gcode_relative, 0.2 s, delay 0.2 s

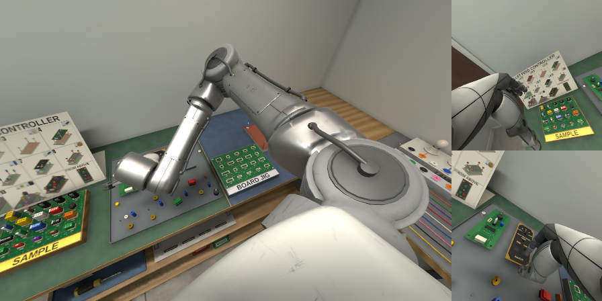R 548 -56 99, 3 -1 -100, 92 -38 4, 12, tips 15 32 134, 16 72 136, 7 47 80, -11 43 72. L 580 347 417, 0 0 -100, -100 0 0, 104, tips 9 10 133, 25 -112 135, 6 -113 135, -11 -113 131. Base. Head -39 48. Camera 117 -48 636, 51 -42 -75, -63 -77 0

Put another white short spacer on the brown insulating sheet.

T1 G91 G1 X-9.3 Y46.5 Z-0.5 A-0.1 B0.1 C-3.8 S11.6
